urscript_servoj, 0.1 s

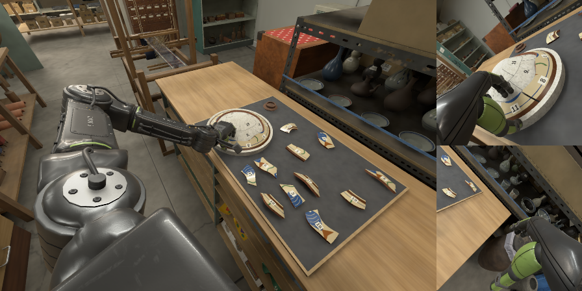R joints 47 94 -6 129 96 -91 39, 333 -353 363, 0 0 -100, 100 0 0, 96, tips 15 -12 123, 21 106 124, 4 106 125, -13 107 122, -28 104 102. L joints 66 78 -98 114 3 -52 101, 486 417 59, 33 11 -94, -88 -33 -35, 51, tips 15 -14 125, 24 -80 125, 6 -80 126, -10 -40 64, -21 -39 56. Torso joints 422. Base. Head 46 46. Camera 77 58 593, 49 50 -72, 71 -70 0
servoj([0.8218, 1.6375, -0.1023, 2.2547, 1.6696, -1.5868, 0.6759]) # right
rq_move(0) # right
set_thumb([0.015, -0.012, 0.123]) # right
set_index([0.021, 0.106, 0.124]) # right
set_middle([0.004, 0.106, 0.125]) # right
set_ring([-0.013, 0.107, 0.122]) # right
set_little([-0.028, 0.104, 0.102]) # right
servoj([1.1486, 1.3685, -1.7158, 1.9821, 0.0552, -0.9047, 1.7609]) # left
rq_move(119) # left
set_thumb([0.015, -0.014, 0.125]) # left
set_index([0.024, -0.080, 0.125]) # left
set_middle([0.006, -0.080, 0.126]) # left
set_ring([-0.010, -0.040, 0.064]) # left
set_little([-0.021, -0.039, 0.056]) # left
set_torso([0.422])
set_base([0.000, 0.000, 0.0000])
set_head([0.7949, 0.8002])

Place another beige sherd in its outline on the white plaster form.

servoj([1.1518, 1.3769, -1.7129, 1.9973, 0.0617, -0.9119, 1.7539]) # left
set_thumb([0.015, -0.013, 0.125]) # left
set_index([0.024, -0.081, 0.125]) # left
set_ring([-0.010, -0.040, 0.066]) # left
set_little([-0.021, -0.040, 0.058]) # left
set_base([0.000, 0.000, 0.0002])
set_head([0.7932, 0.8001])
